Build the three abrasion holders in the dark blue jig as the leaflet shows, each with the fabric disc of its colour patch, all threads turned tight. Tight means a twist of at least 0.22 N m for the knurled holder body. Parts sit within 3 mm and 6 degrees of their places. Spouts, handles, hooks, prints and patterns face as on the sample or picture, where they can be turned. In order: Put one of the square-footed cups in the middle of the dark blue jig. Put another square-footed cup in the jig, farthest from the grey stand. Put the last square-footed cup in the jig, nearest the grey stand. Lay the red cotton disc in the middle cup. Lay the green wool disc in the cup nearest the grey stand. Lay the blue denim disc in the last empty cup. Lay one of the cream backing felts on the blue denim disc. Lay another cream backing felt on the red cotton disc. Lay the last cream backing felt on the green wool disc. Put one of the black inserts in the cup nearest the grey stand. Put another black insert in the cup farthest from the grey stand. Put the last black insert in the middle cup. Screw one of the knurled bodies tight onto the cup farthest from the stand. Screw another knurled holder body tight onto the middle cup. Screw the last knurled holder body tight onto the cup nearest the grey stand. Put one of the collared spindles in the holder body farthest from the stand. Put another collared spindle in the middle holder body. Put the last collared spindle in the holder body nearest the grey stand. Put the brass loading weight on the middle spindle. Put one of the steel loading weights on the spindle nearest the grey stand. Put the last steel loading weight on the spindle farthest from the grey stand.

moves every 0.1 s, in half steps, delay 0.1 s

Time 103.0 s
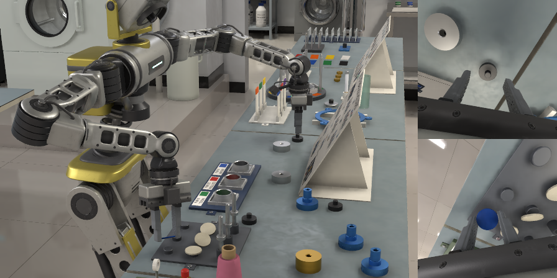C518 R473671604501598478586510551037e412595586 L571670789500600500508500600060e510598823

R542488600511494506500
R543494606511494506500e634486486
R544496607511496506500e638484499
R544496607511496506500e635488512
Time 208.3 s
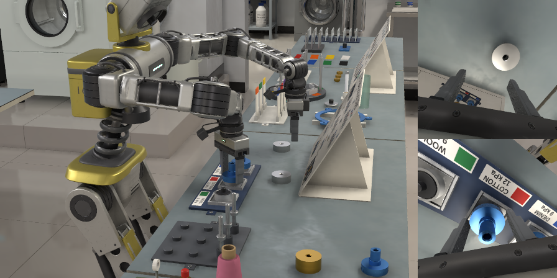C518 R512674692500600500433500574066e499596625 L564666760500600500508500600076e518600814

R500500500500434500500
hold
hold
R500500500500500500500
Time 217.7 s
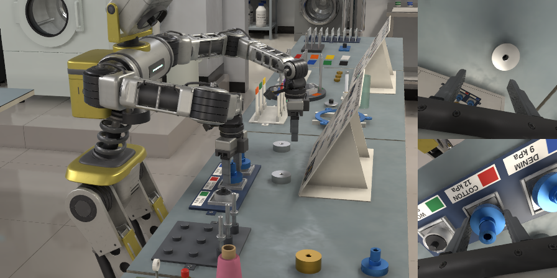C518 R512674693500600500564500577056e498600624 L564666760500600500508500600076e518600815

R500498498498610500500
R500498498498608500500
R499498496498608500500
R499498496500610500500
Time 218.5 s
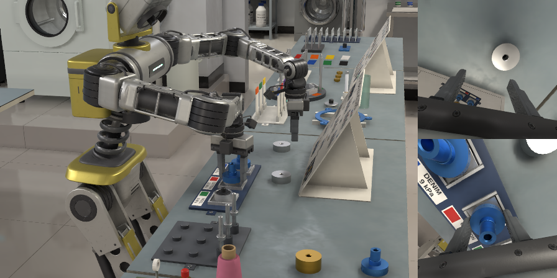C518 R513674692500600500569500428057e497606623 L564666760500600500508500600076e518600814

R498500498498586500500
R500500502500576500500
R502500500500570500490
R500500500500556500490
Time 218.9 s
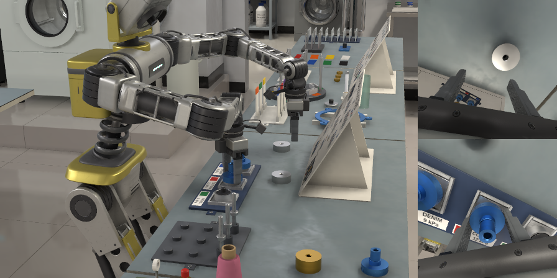C518 R512674692499600500524500403057e496609623 L564666760500600500508500600076e518600814

R500500500500530498490
hold
hold
hold
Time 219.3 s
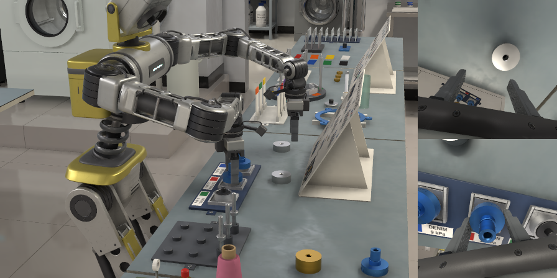C518 R512674693500600500517500402056e496609623 L564666760500600500508500600076e518600814

hold
R500500500500502500520
hold
hold
hold
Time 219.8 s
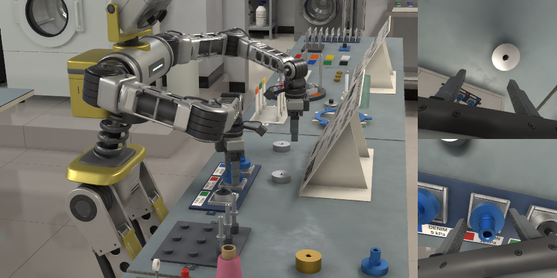C518 R512674692500600500517500401076e496609623 L564666760500600500508500600076e518600814

R500500500500476500500
R500500500500432502500
R500490500500424502500e507474505
R500476500500458500500e504476501
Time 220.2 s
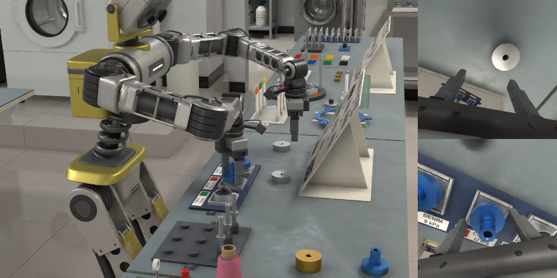C518 R512673692499600500550500414076e497607623 L564666760500600500508500600076e518600814

R501458496498484498500e504470499
R505438487494490499500e504458499
R515430473492486502500e498458490
R524436456490482502500e493458483
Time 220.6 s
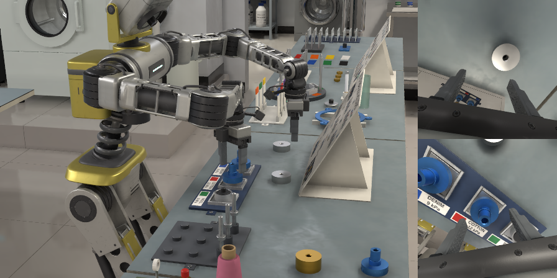C518 R514661690500600496560497420076e497599622 L564666760500600500508500600076e518600814

R531450443488480502500
R538462433488476500500
R540474427486474501500
R542482424484470501500
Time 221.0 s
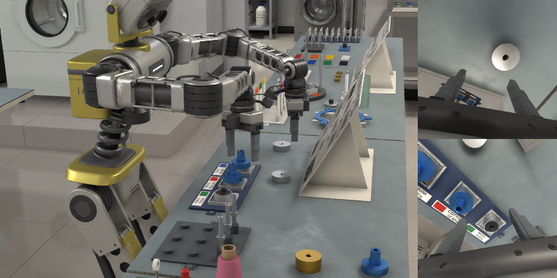C518 R522653676501599488573491432076e494592616 L564666760500600500508500600076e518600814

R542486424482468502500
R542490424482466502500
R544494422482466502500
R546498422482466502500
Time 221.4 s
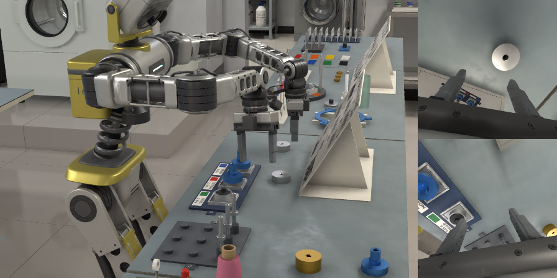C518 R531650660504597476587485454076e490589612 L564666760500600500508500600076e518600815

R546500422482466500500
R544500424482466500500
R544502424482468502500
R546504424482468502500
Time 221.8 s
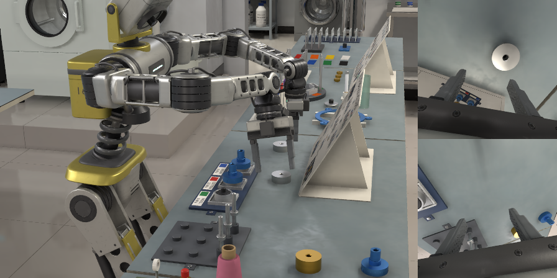C518 R541651643511593465596481479076e488588609 L564666760500600500508500600076e518600815

R546504424482466502500
R544506426482466502500
R544506426482466500500
R544506426482466500500
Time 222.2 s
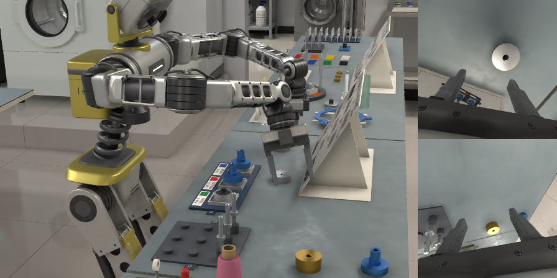C518 R550652627520588456598481506076e485588606 L564666760500600500508500600076e518600815

R546506426482466502500
R546506426482468502500
R546506426484466501500
R545506428484466501500
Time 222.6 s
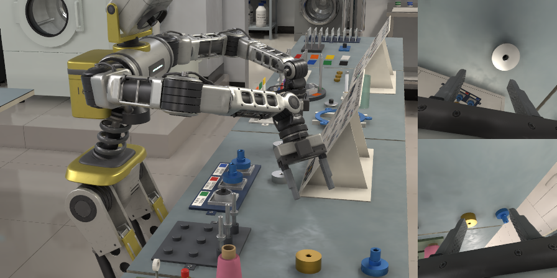C518 R561653611531582452593484532076e483589604 L564666760500600500508500600076e518600815

R544506426482466500500
R545506428482466500500e497506495
R545506428482468502500e495504497
R547506429484470501500e502510502
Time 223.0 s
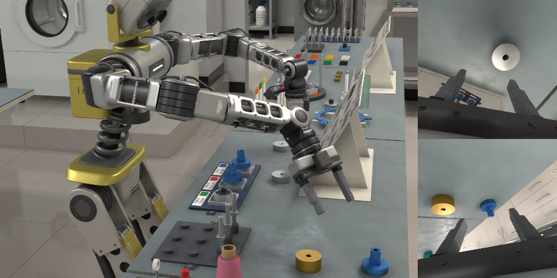C518 R570654595542576450583491556076e482590603 L564666760500600500508500600076e518600814

R547508429486472501500
R545508428488476500500
R542514433490480500500
R539520441490480500500
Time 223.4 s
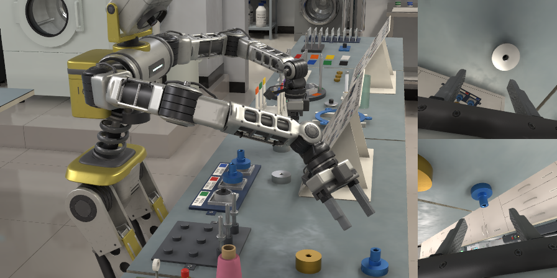C518 R580657579551571452571497570076e484595604 L564666760500600500508500600076e518600814

R528526458492484500500
R514528479496490499500
R507522495
R502510500
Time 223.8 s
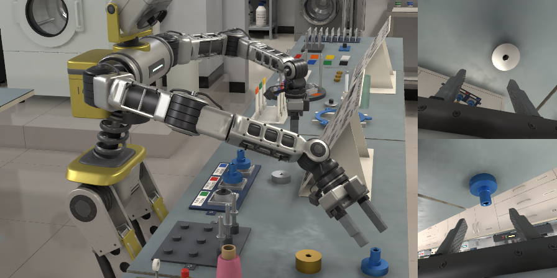C518 R584662573555569453565500576076e486600607 L564666760500600500508500600076e518600814

hold
hold
R500518500e508504511 Le500490500
R500540500
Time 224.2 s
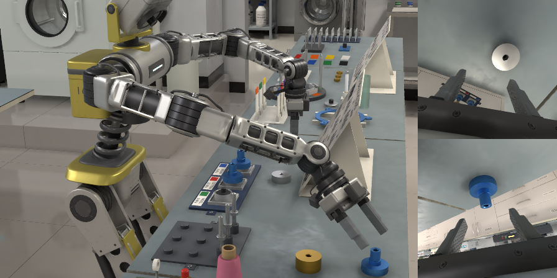C518 R584663573555569453565500576076e487601608 L564666760500600500508500600076e518600814

R500560502
R500568502
R502554502
R500536500
